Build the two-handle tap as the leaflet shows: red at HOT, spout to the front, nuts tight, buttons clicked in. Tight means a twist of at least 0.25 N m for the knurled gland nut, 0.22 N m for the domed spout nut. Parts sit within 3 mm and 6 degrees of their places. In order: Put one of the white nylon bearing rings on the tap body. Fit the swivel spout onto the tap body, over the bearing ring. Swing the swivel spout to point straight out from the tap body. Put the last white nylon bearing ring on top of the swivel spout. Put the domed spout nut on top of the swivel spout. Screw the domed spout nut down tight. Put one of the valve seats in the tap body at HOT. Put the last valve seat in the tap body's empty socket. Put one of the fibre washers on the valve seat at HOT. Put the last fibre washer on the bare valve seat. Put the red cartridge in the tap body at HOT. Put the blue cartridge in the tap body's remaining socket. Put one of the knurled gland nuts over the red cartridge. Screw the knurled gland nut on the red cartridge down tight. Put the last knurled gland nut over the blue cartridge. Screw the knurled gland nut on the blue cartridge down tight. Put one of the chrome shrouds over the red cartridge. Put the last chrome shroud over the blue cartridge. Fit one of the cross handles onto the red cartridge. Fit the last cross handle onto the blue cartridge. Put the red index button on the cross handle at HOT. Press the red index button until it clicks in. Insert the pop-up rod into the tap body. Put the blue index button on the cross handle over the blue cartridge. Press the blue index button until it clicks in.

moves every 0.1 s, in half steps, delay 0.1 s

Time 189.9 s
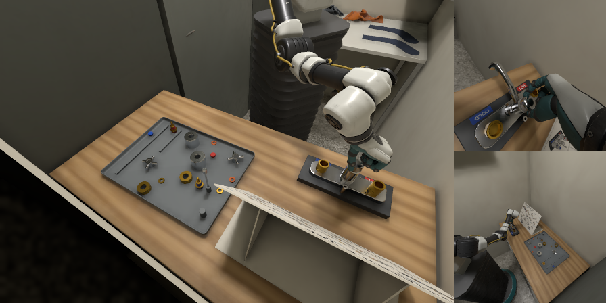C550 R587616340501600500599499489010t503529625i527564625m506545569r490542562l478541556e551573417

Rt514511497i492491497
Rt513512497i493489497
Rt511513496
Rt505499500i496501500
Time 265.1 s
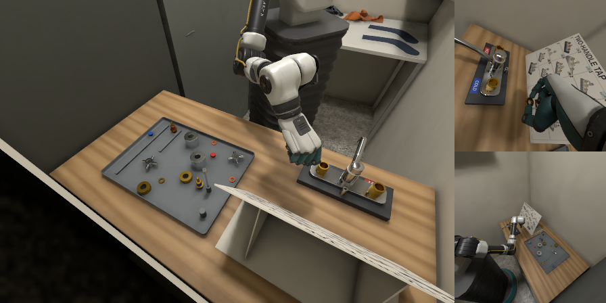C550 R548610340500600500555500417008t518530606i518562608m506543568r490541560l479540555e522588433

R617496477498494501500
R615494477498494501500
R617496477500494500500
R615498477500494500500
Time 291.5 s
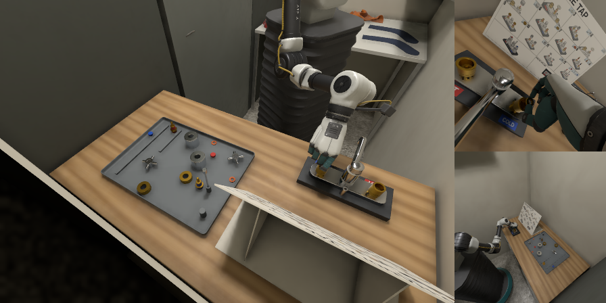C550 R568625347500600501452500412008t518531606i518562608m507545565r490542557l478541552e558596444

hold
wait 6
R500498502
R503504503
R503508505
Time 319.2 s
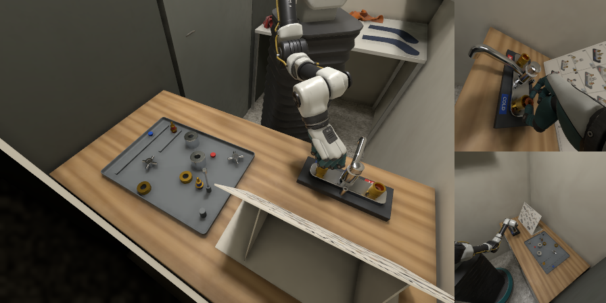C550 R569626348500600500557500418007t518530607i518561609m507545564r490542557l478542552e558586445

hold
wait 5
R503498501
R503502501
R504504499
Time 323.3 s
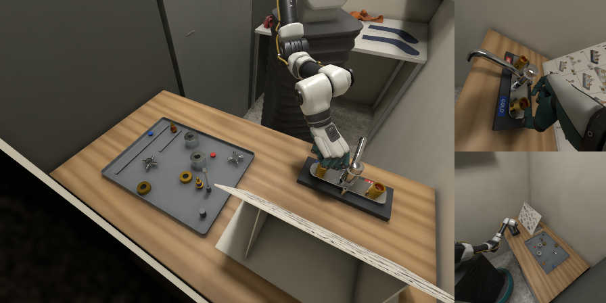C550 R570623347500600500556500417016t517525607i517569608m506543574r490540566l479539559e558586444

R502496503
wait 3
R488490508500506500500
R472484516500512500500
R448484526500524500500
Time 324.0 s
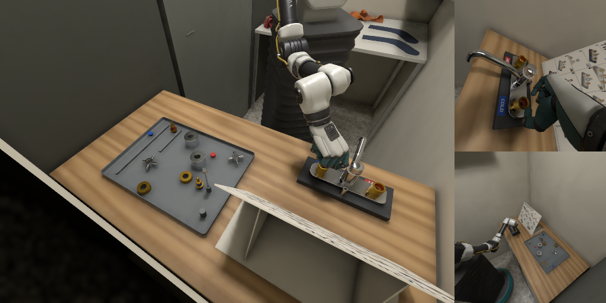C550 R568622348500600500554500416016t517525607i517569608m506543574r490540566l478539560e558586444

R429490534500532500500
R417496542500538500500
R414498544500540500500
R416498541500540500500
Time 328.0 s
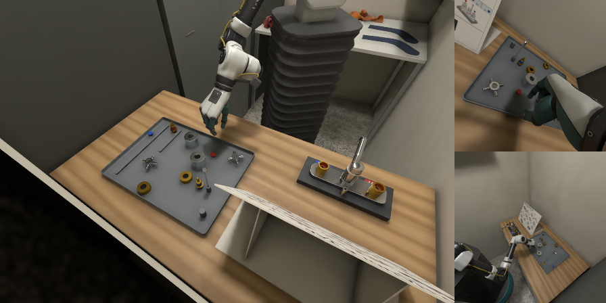C550 R487621386500600500433500426016t515524624i515567625m507543574r490540565l479539559e504590483

R416498541501540502500
R418496539501540502500
R420496538500538500500
R418496539500540500500
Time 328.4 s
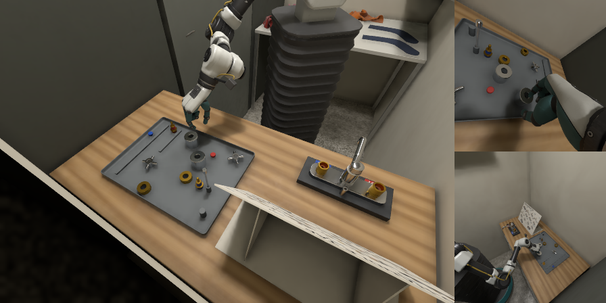C550 R467621395501600500413501450018t515524624i515570625m507543574r490540566l478539560e489578489

R418496539501540502500
R418496539501540502500
R420498538501538502500
R422498539501536502500
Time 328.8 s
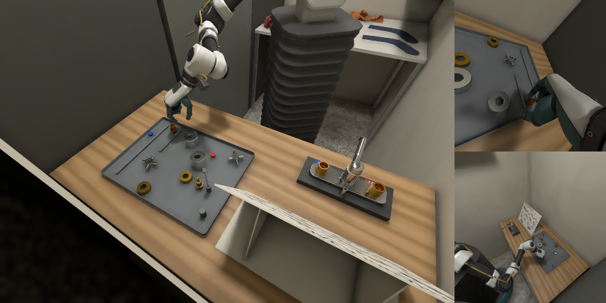C550 R452621402500600500404500473018t515524624i515570625m507543574r490540566l478539560e482570490

R430502536500534500500
R455510523500522500500
R481520511500510500500
R498518501
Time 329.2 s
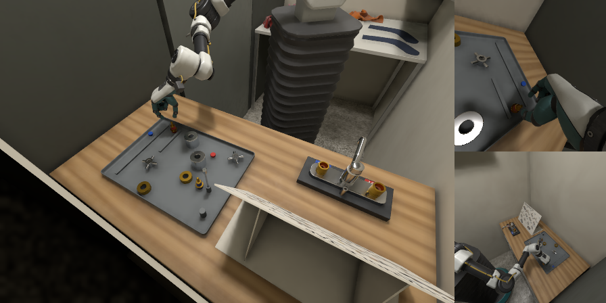C550 R440623407501600500400501492018t515524624i515570625m507543574r490540566l478539560e479564490

R503510501
R503502501
hold
hold
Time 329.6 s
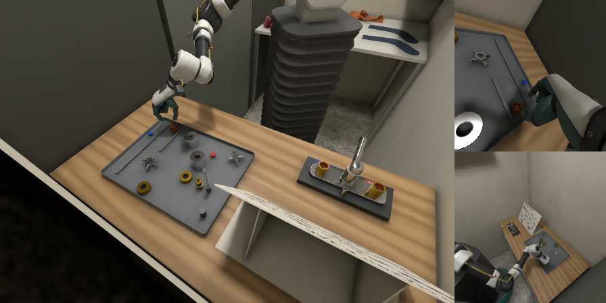C550 R439626408500600500400500492018t515524624i515570625m507543574r490540566l478539560e481568490

hold
hold
R506508498
R508520497
R511532495499502503500
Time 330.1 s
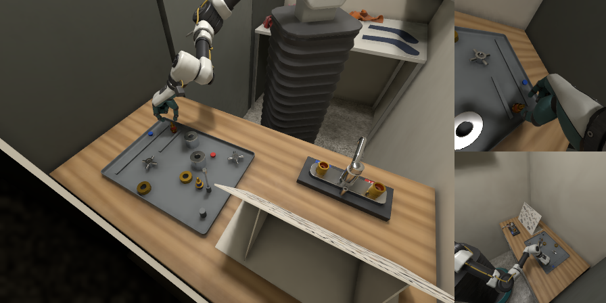C550 R440627407500600500400500492018t515524624i515570625m507543574r490540566l478539560e481568489

R510536493
R509536496
R504524499
R503512501500498500500
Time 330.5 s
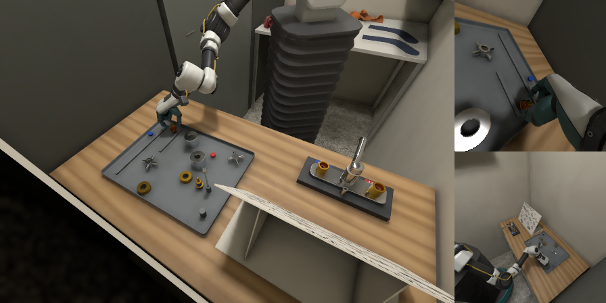C550 R441635407499600500400499493018t515524624i515570625m507543574r490540566l478539560e488576487

hold
hold
hold
Rt500505500i500497500
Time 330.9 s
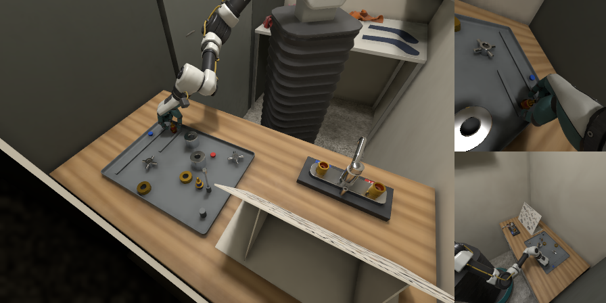C550 R441636407500600500400500492018t515524624i515570625m507543574r490540566l478539560e489578487

hold
hold
Rt500504500i500497500
hold
Rt500503500i500497500
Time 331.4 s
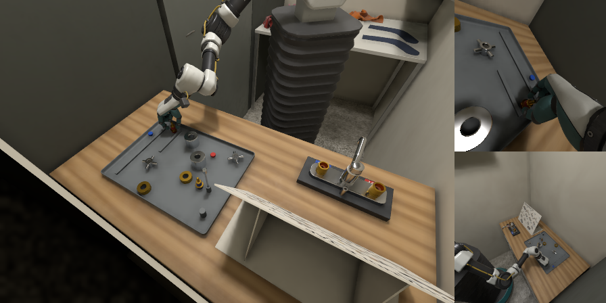C550 R441636406500600500400500492010t515529624i516567625m507543574r490540566l478539560e489578487

Rt500503500i500497500
Rt500504500i500497500
Ri500497500
Rt500502500i500497500
Ri500499500
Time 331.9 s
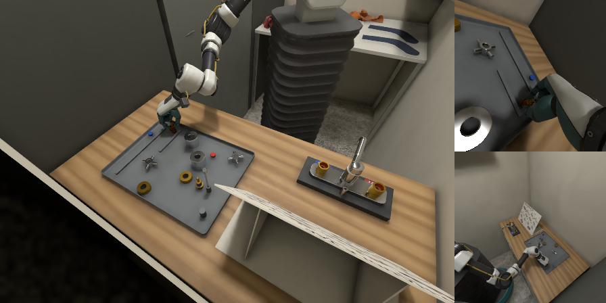C550 R441636407500600500400500492005t515533624i516564625m507543574r490540566l478539560e489578487

Rt500506498i500495498m500500499r500500499l501500499
Rt501510497i501491497m500500497r500500497l501500497
Rt500511496i501490497
Rm500500497r500500497l501500497
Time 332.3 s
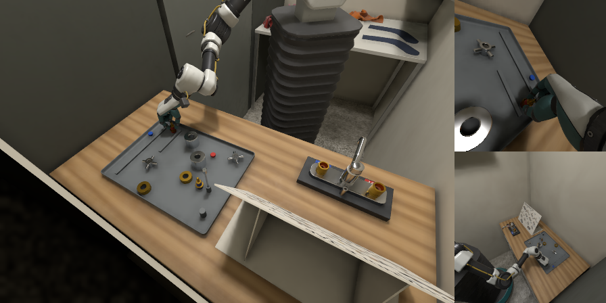C550 R441636407500600500400500492004t516534624i515563625m507543573r490540565l479539558e489578487

Rm500500497r500500497l501500498
R503484501t501509497m500500497r500500497l500500498
R503464501m500500497r500500497l500500498
R503442498500498500500
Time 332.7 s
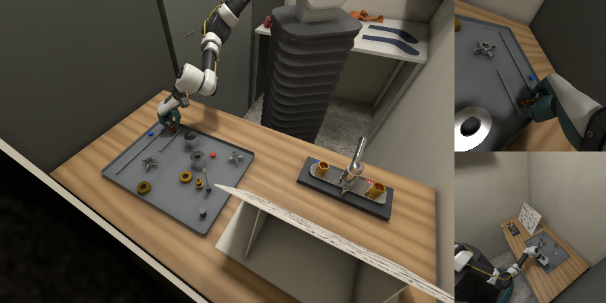C550 R441635407500600500400500492003t515535624i515563625m507543569r490540561l479540555e488577487

R511424495500494500500m500500497r500501497l500501498
R529418485500488500500
R549426476500478500500m500500497l500501498
R566444465500468500500
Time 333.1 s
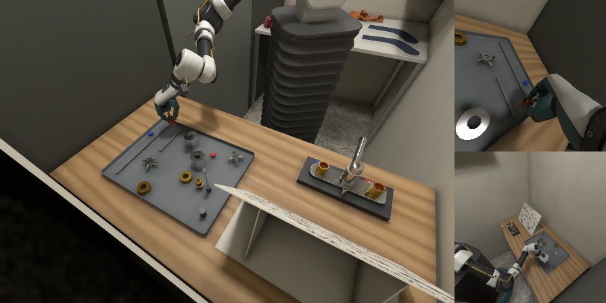C550 R445620404499600500401499486003t515535624i515563625m507543566r490540558l479541553e479565490

R575466461500462500500m500501498r499501499l500501499
R580482457500460500500
R582492456500460500500
R582496456500460500500m500501499r500502499
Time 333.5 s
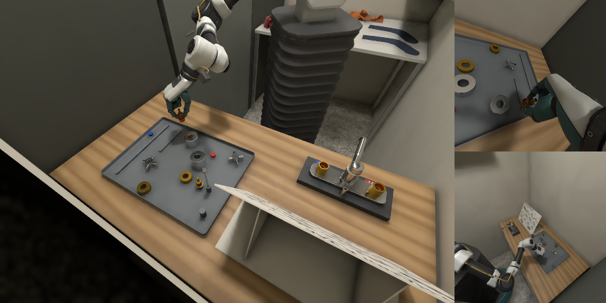C550 R459614397499600500408499461004t515535624i515563625m507544564r490541557l478542551e484572488

R583498455499460498500
R583498455499458498500
R583498455500458500500
R582498456500460500500
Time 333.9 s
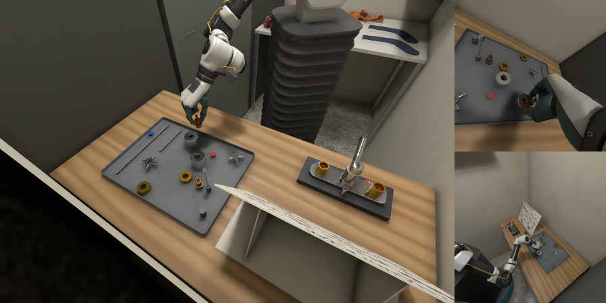C550 R474614389500600500420500439004t515535624i515563625m507545563r490543556l478542551e492580484

R583498455500460500500
R584496457500458500500
R583496458500458500500
R583498458500460500500
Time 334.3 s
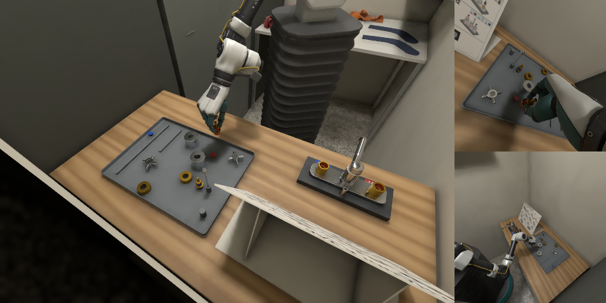C550 R492614378500600500444500417004t515535624i515563625m507545563r490543556l478542551e508591475

R582498456500460500500
R582496456499458498500
R583496458499458498500
R583496458500460500500
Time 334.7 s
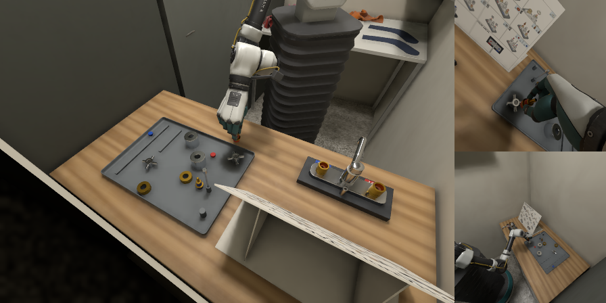C550 R506614370500600500466500406004t515535624i515563625m507545563r490543556l478542551e518593469

R581496459498460501500
R579496460500460500500
R578498461499462498500
R566496465499468498500
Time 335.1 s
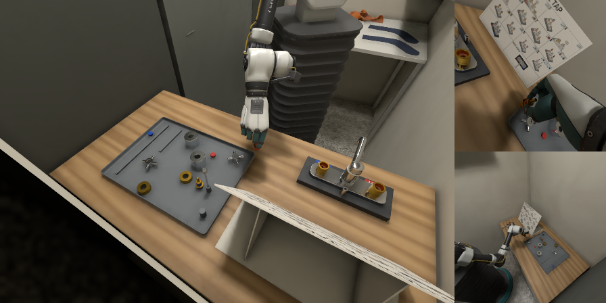C550 R525615361500600500498500400004t515535624i515563625m507545563r490543556l478542551e532594458

R549496476500476500500
R530494487498484501500
hold
hold
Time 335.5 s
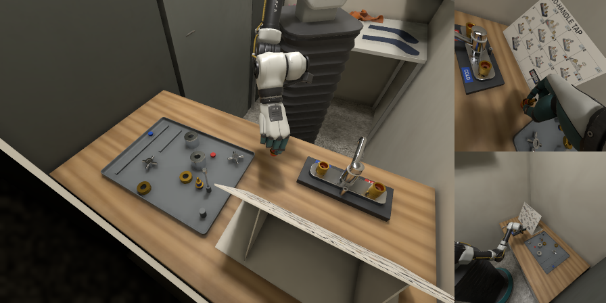C550 R533615356500600500513500401004t515535624i515563625m507545563r490543556l478542551e537592454

hold
R501496502
B500500501
B502498510
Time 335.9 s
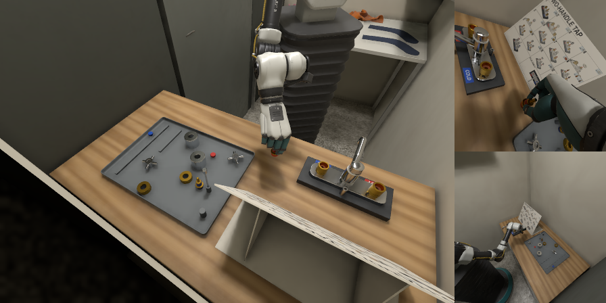C550 R533615356500600499513499401004t515535624i515563625m507545563r490543556l478542551e537592455

B506494527
B510490544
B512488556
Rt500509498i502489497 B513487561
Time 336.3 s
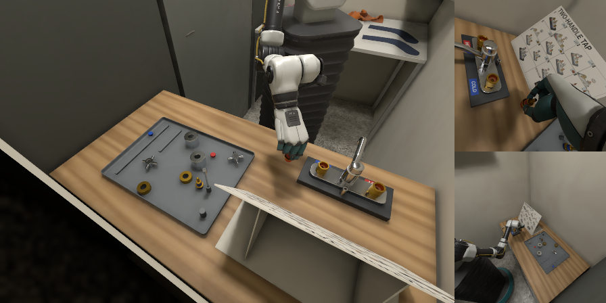C550 R548614346500600499525499403004t515535624i515563625m507545563r490543556l478542551e539592444

B513487559
B511489550
R504494505500500500500 B507493536
B503497516
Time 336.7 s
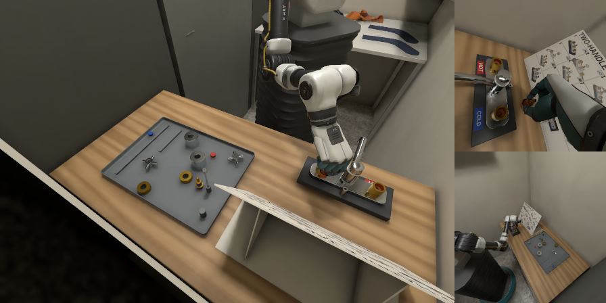C550 R566615335500600500538500408004t515534624i516562625m507545563r490543556l478542551e544592433

hold
hold
hold
hold
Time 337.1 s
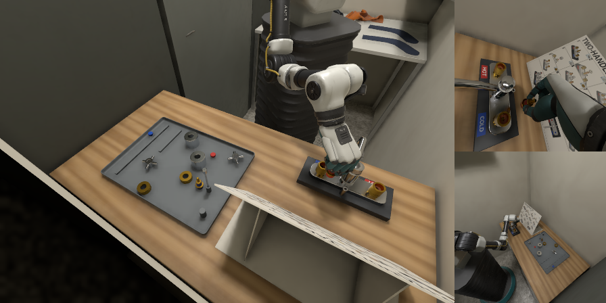C550 R569614336500600499539499408004t515534624i516562625m507545563r490543556l478542551e545592431

hold
hold
hold
hold
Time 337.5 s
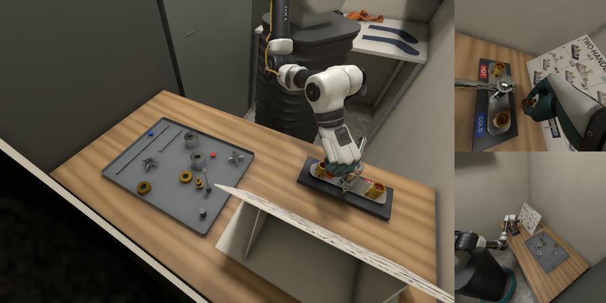C550 R569615335500600500539500408004t515534624i516562625m507545563r490543556l478542551e545592431

R503476503
R509456501500498500500
R532436493500492500500
R558436491500486500500
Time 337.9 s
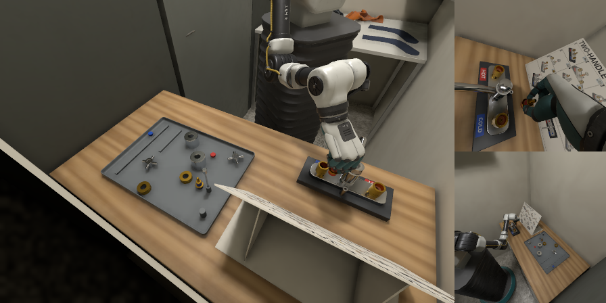C550 R570610335500600500540500408004t515534624i516562625m507545563r490543556l478542551e546591430

R587452483500480500500
R604478482500476500500
R611500479500474500500
R604518482500476500500
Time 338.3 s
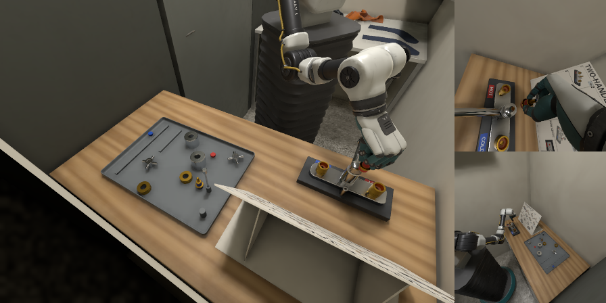C550 R587602331500600500553500415004t515534624i516562625m507545563r490543556l478542551e559585423

R581546485500482500500
R552566491498488501500
R527562497
R509542501
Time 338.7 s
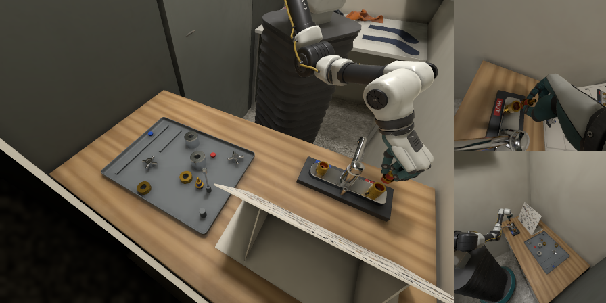C550 R602613327500600500563500422004t515534624i516562625m507545563r490543556l478542551e569580421

R501522504
R499512504
R501502504t502510497i501491497
hold
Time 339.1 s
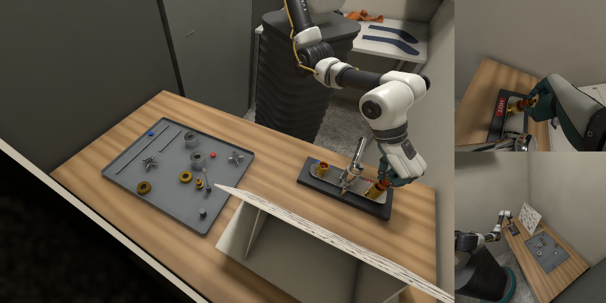C550 R602618327500600500563500422004t515534624i516562625m507545563r490543556l478542551e570581422

hold
R501496502
hold
hold
hold
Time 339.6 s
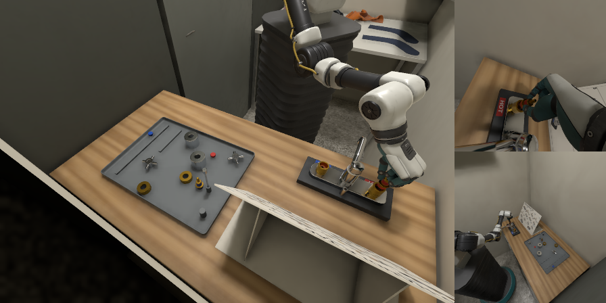C550 R602618327500600500563500422004t516534624i515562625m507545563r490543556l478542551e570581422

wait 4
R501498504500498500500
R502502506
R500506506
R500506506
R501506504t500510497
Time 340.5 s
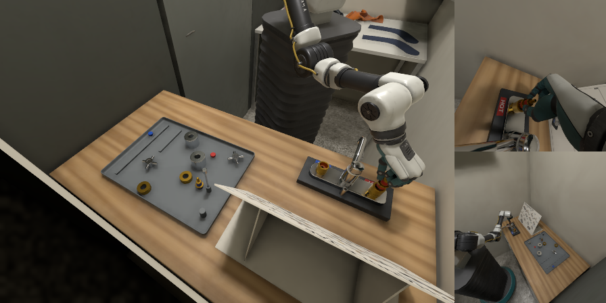C550 R602619328500600500564500423004t516534624i515562625m507545563r490543556l478542551e569582422

R501506502
R501506502
hold
R501500504
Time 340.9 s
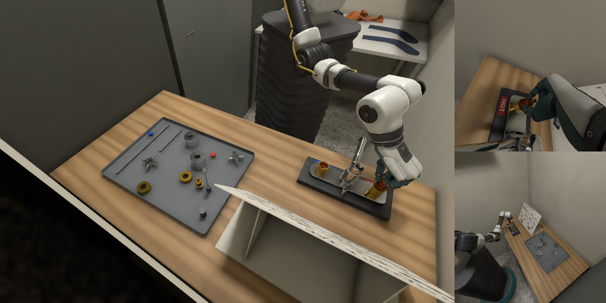C550 R602621328500600500564500423004t516534624i516562625m507545563r490543556l478542551e569582422

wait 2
R501502504
R501508504
R501514504
R501518504
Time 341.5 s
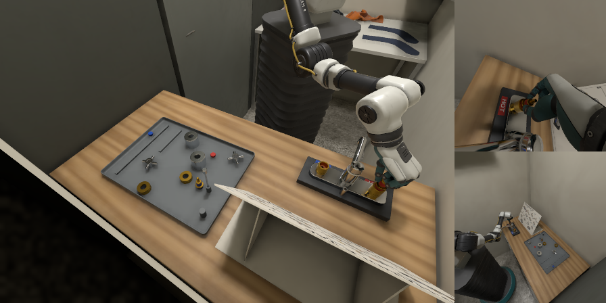C550 R602621328500600500564499423004t516534624i515562625m507545563r490543556l478542551e569582422

R501518502
R499520504
R499524504
R499526503
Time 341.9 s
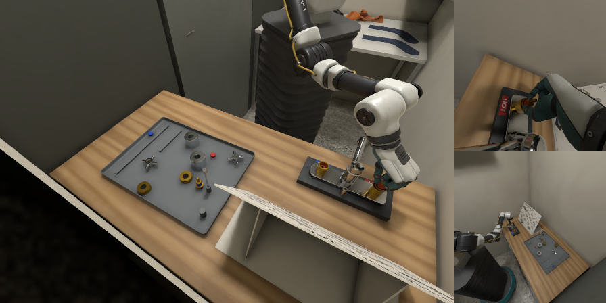C550 R603623328500600499564499423004t516534624i516561624m507545563r490543556l478542551e569582423

R499526503
R499530504
R499534504
R499538504
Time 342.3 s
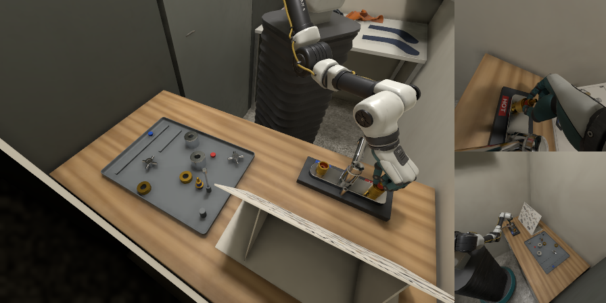C550 R603624328501600498563498423005t516533624i516561624m507545563r490543556l478542551e569582422

R499540504
R499542504
hold
hold
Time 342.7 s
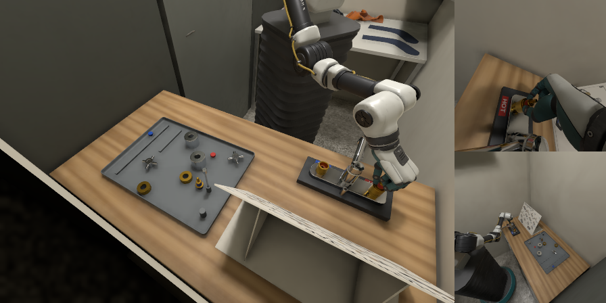C550 R603624328501600498563498423005t516533624i516560624m507545563r490543556l478542551e569582422

R502502499t500506498i500497499
R501500502t500501500i500500501
R501502502t500497500i500502500
R500498506t500496500i500504500
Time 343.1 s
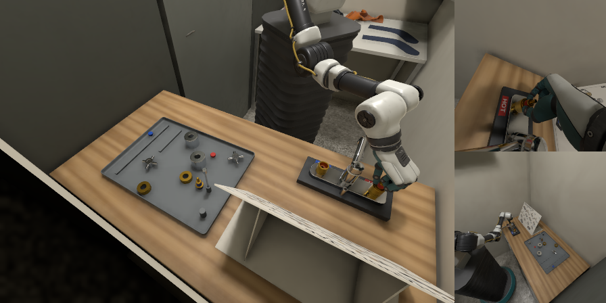C550 R603624327500600500564500423007t516531624i516561624m507545563r490543556l478542551e569581422

R500480506t499492500i500508500m500500502r500499502l500499501
R500456506t499491500i500510501m500497504r500500504l500498504
R495428504t499495500i499506501m500498507r500499503l500499503
R487418505500502500500i499502501m499499508r500498506l501499506
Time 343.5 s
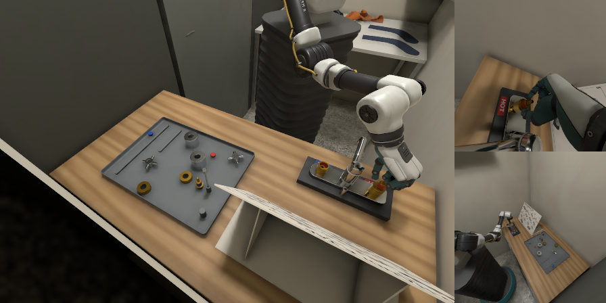C550 R602619328500600500564500423018t515523624i516570625m507543566r490542559l478540554e569582422

R461418505500504500500m499500506r500498505
R435430507501508502500t500501500m500500502r500499505l501499504
R408454510501510502500m500500502r500500502
R393476513502512499500r500500502
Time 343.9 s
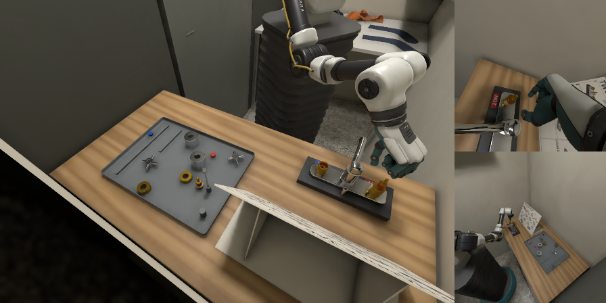C550 R593604329500600500560500420019t515523624i515571625m506543572r490540565l479539559e565582421

R384492514502514499500
R381496515502514499500m500501501
R384496514500514500500m500501501
R382496515501514502500
